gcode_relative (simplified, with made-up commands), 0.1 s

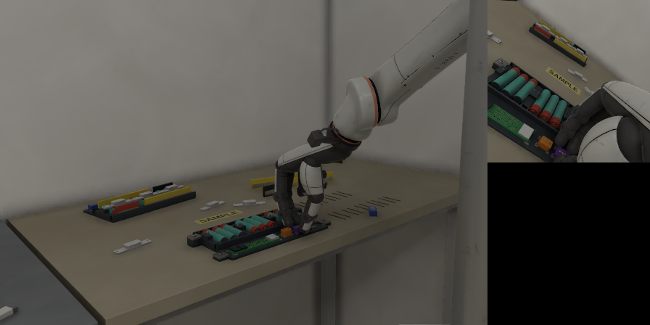R 416 318 828, 6 7 -100, 75 66 9, 10, tips 20 49 177, 33 80 178, 9 80 177, -14 58 86, -30 57 78. Base. Camera -518 355 1149, 98 7 -21, 7 -100 -3

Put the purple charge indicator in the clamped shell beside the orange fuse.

G91 G1 X0.0 Y-0.1 Z1.3 A0.0 B0.0 C0.0 S6.7
M100 (thumb) -1.0 -2.0 1.0
M100 (index) 0.5 1.6 0.8
